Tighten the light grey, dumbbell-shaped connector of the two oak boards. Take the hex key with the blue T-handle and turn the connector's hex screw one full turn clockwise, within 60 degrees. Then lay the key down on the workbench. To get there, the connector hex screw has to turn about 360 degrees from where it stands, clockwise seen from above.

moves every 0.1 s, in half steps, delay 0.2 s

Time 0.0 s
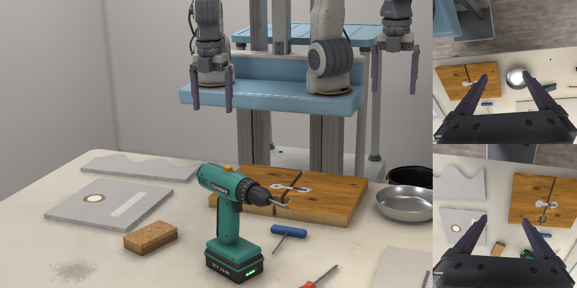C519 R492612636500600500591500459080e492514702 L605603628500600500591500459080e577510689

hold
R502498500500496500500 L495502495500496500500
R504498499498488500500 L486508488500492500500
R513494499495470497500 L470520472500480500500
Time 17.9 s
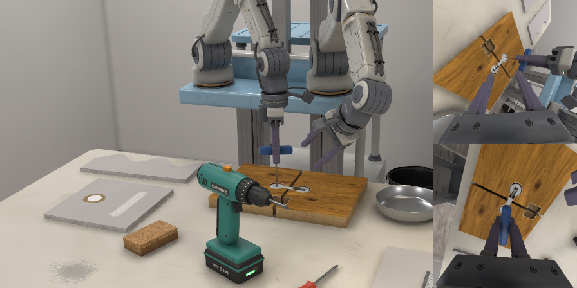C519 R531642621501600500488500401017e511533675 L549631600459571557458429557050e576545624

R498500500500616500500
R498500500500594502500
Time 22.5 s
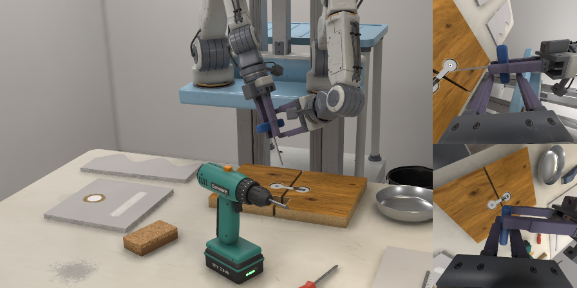C519 R530627623525591466553458427017e501518695 L532620630447543573475410535050e571537630

L500500500500500500460
L500500500500500500479
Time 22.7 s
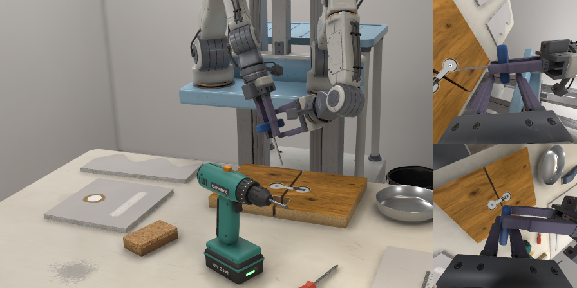C519 R530627623525591466553458427017e501517695 L532620630446543573475410534021e571537630

hold
hold
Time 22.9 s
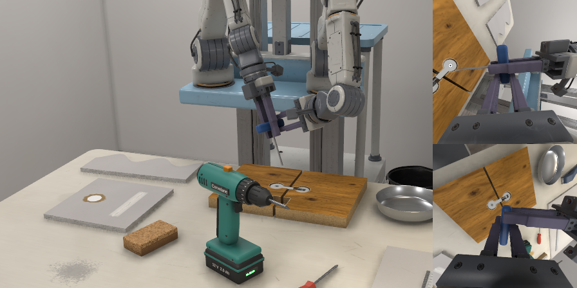C519 R530627623525591466553458427017e501517695 L532620630447543573475410534021e571537630

R500500500500500500533
hold
hold
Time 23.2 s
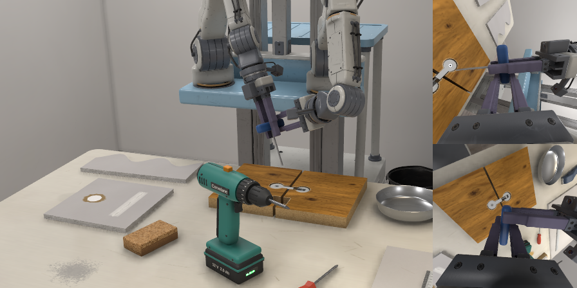C519 R530627623525591466553458427017e501518695 L532620630446543573475410534021e571537630

hold
R497492503
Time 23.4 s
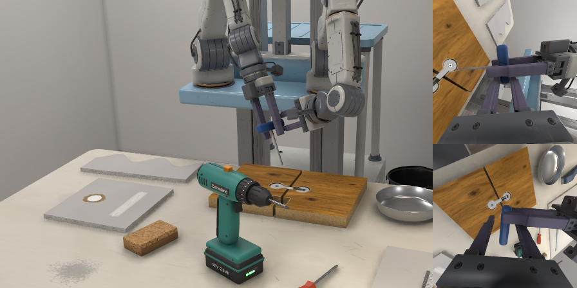C519 R530627623525591466553458427050e501518695 L532621630446543573475410534021e571537630

R494478509
R487450519
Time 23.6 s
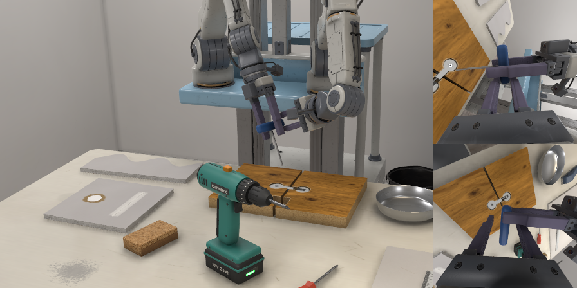C519 R530627623525591466553458427050e501518695 L532621630446543573475410534021e571537630

R477418531
R472402538 L501504490494504499500
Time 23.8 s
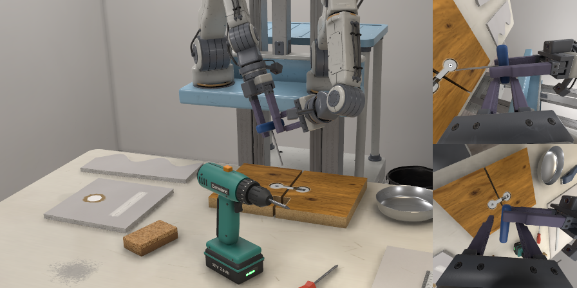C519 R529623624525591466553457427050e500516699 L532621630446543573475410534021e571537630

R472404536 L503514474484510498500
R480426528 L505530448469520494500
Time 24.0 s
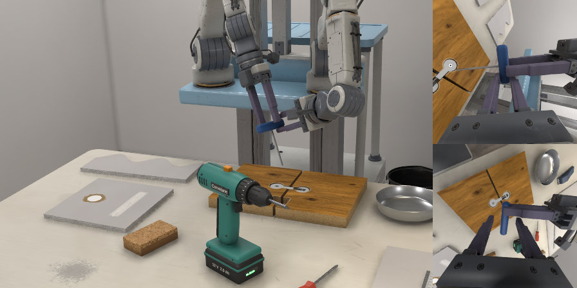C519 R527617627525590466553457427050e498514703 L532621630447543573475410534021e571537630

R487454517 L511546418453532492500
R494478509 L512560389436542492500
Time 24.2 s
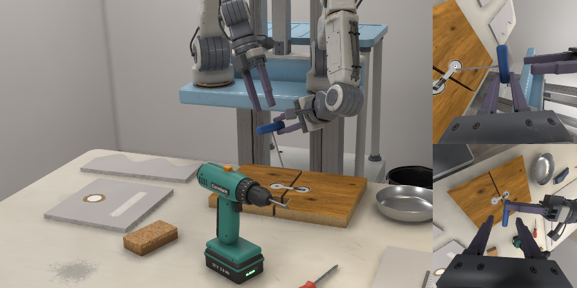C519 R525608630525590466553457427050e496512711 L533622627450547572475412540021e570537630

L515570368426552491500
L515574353420558492500
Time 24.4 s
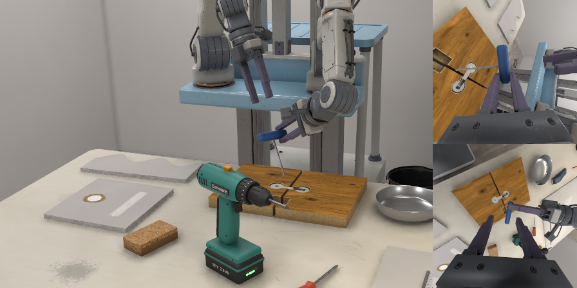C519 R524604631525590466553457427050e495511716 L534626620459560569478420556021e568538629

L515574345418564491500
L514572342420566492500
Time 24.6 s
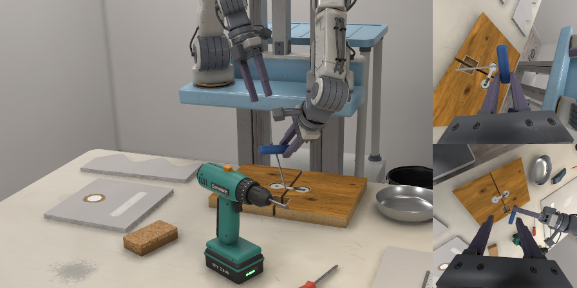C519 R524604631525591466553457427050e494511716 L536635604474579556490441580021e564542628

L511568344424566491500
L509564360432562491500
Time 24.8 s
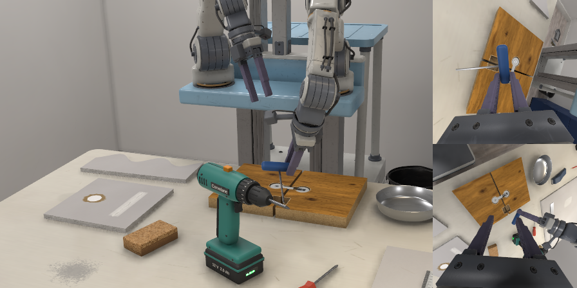C519 R524604631525591466553458427050e494511716 L537641590486591538507462592021e561544626

L508560382444552492500
L505558415458538495500
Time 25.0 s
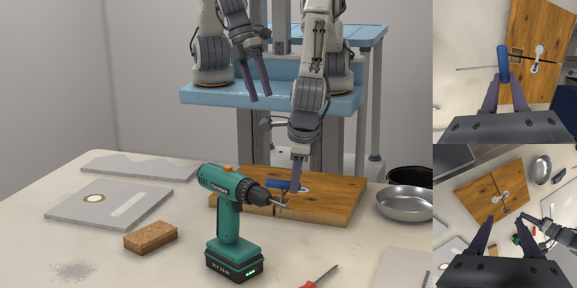C519 R524604631525591466553458427050e494511716 L538647577495598520524482595021e558547625

L503558447474524497500
L503556474486514498500
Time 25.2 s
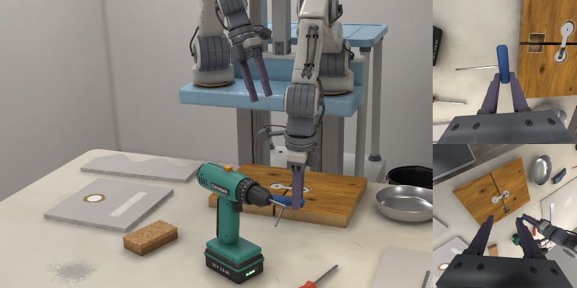C519 R524604631525591466553458427050e494511716 L539651570498600509534492594021e557548624

L500554492
L500548498
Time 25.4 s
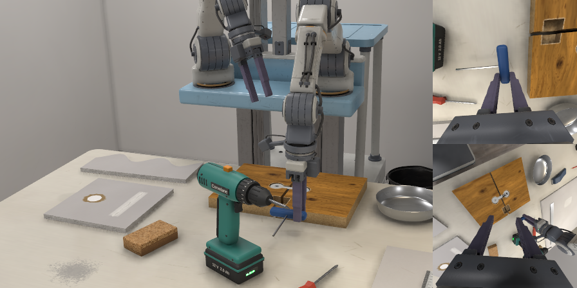C519 R524604631525591466553458427050e494511716 L539657565500600501541499591021e556552622

L500538500
L500524500
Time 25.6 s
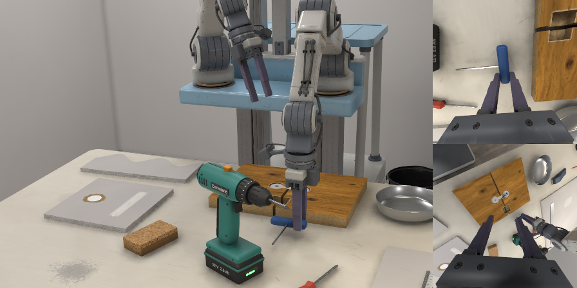C519 R524604631525591466553458427050e494511716 L539661565500600500542500591021e556553622

L500514500
hold
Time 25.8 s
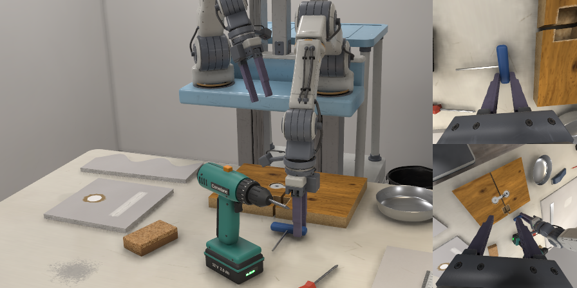C519 R524604631525591466553458427050e494511716 L539664565500600500542500591021e555555621

hold
hold
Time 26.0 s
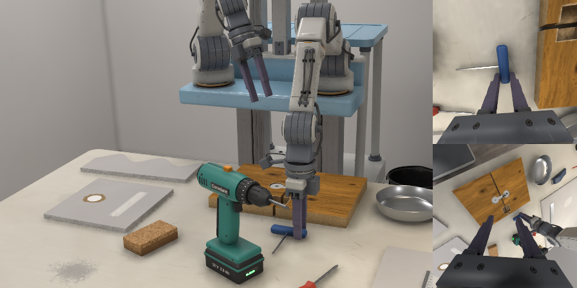C519 R524604631525591466553458427050e494511716 L539665565500600500542500591021e555556620

L500500500500500500529
hold
hold
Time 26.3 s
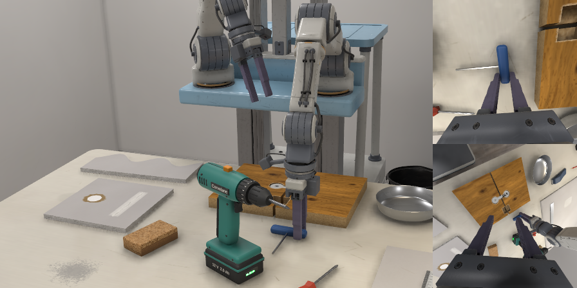C519 R524604631525591466553458427050e494511716 L539666565499600500542500591021e555556620

hold
L500494500
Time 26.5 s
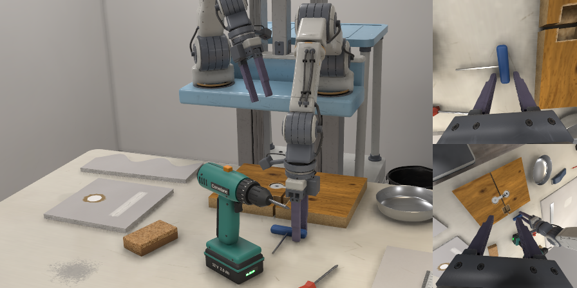C519 R524604631525591466553458427050e494511716 L539666565499600500542500591050e555556620

L500484502
L500466500
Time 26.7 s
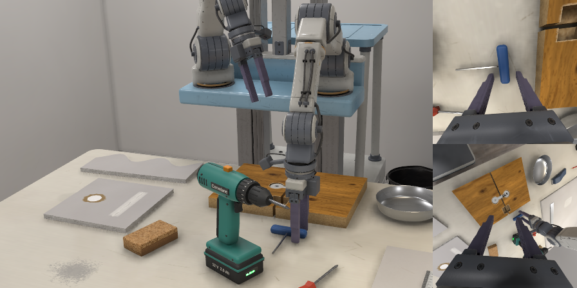C519 R524604631525591466553458427050e494511716 L539665565499600500542500591050e555556620

L500444500
L502428500
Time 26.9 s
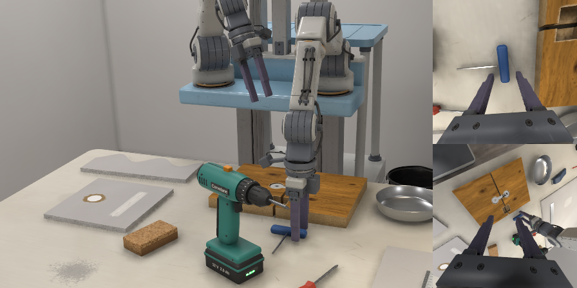C519 R524604631525591466553458427050e494511716 L539663565499600500542500591050e556555621

L502418500
L502426500
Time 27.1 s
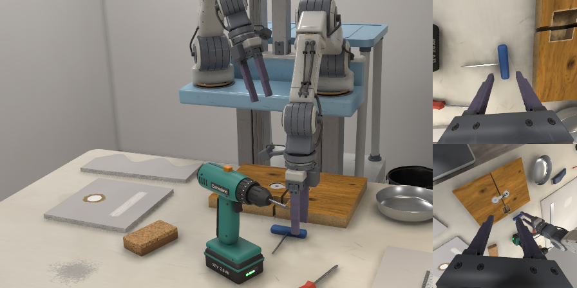C519 R524604631525591466553458427050e494511716 L539657565499600500542500591050e556551623

L500444500
L500468500
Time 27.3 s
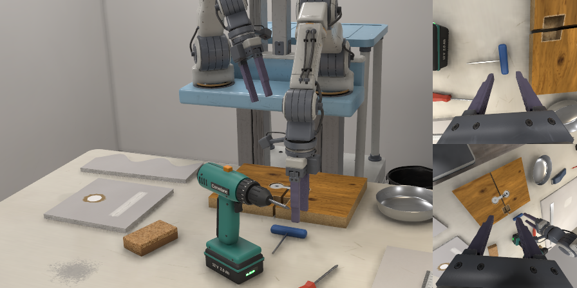C519 R524604631525591466553458427050e494511716 L539650565499600500542500591050e557547625

hold
L500496500
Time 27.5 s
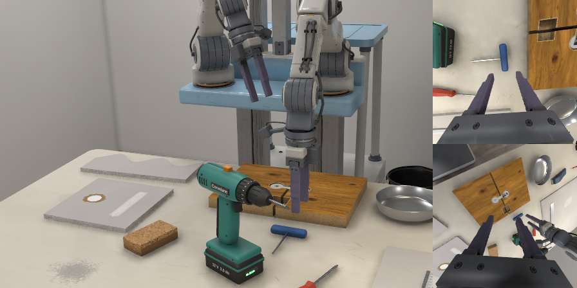C519 R524604631525591466553458427050e494511716 L539647565499600500542500591050e557546626

hold
hold
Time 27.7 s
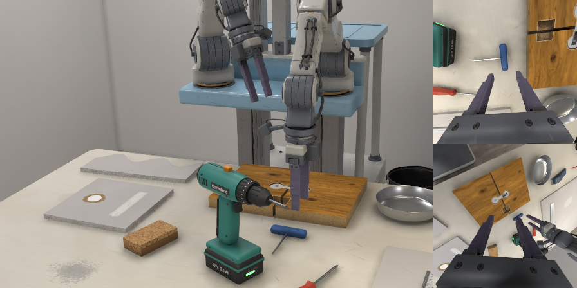C519 R524604631525591466553458427050e494511716 L539646565499600500542500591050e557546626

hold
hold
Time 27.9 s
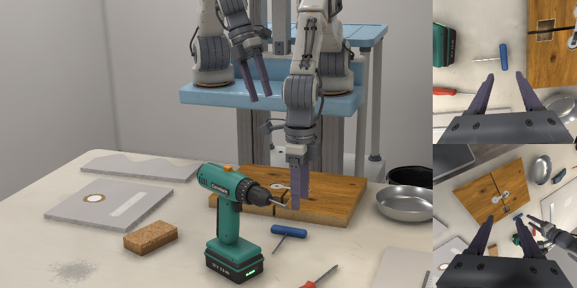C519 R524604631525591466553458427050e494511716 L539646565499600500542500591050e557545626

hold
hold
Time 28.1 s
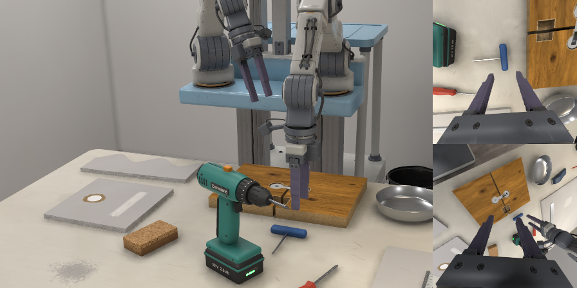C519 R524604631525591466553458427050e494511716 L539646565499600500542500591050e557545626

hold
hold
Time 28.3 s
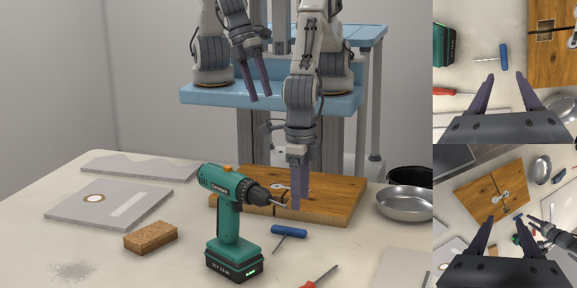C519 R524604631525591466553458427050e494511716 L539646565499600500542500591050e557546626

hold
hold
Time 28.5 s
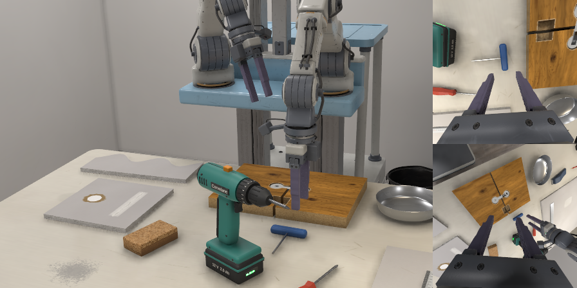C519 R524604631525591466553458427050e494511716 L539646565499600500542500591050e557546626

done
